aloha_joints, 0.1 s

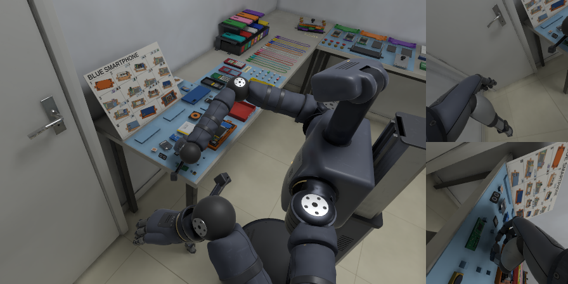R joints 98 -3 -112 82 69 -110 86, 521 -39 9, -20 -60 -78, 95 -31 -1, 0, tips 18 35 106, 19 56 108, 6 44 67, -10 41 60, -22 40 54. L joints 85 100 -48 127 96 -87 29, 364 406 218, 0 0 -100, -100 0 0, 96, tips 15 12 123, 21 -106 124, 4 -106 125, -13 -107 122, -28 -104 102. Torso joints 542. Base. Camera 203 635 800, 23 -68 -69, -93 -37 7
[1.489, 1.751, -0.833, 2.213, 1.676, -1.515, 0.506, 1.00, 0.015, 0.012, 0.123, 0.021, -0.106, 0.124, 0.004, -0.106, 0.125, -0.013, -0.107, 0.122, -0.028, -0.104, 0.102, 1.708, -0.058, -1.956, 1.432, 1.210, -1.912, 1.508, 0.00, 0.018, 0.035, 0.106, 0.019, 0.056, 0.108, 0.006, 0.044, 0.067, -0.010, 0.041, 0.060, -0.022, 0.040, 0.054, 0.542, 0.000, 0.000, 0.000]

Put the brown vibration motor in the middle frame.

[1.488, 1.755, -0.836, 2.215, 1.677, -1.510, 0.505, 1.00, 0.015, 0.012, 0.123, 0.021, -0.106, 0.124, 0.004, -0.106, 0.125, -0.013, -0.107, 0.122, -0.028, -0.104, 0.102, 1.658, -0.071, -1.934, 1.403, 1.149, -1.964, 1.465, 0.00, 0.017, 0.037, 0.106, 0.019, 0.053, 0.107, 0.006, 0.044, 0.066, -0.011, 0.041, 0.060, -0.021, 0.040, 0.054, 0.543, 0.000, 0.000, 0.000]
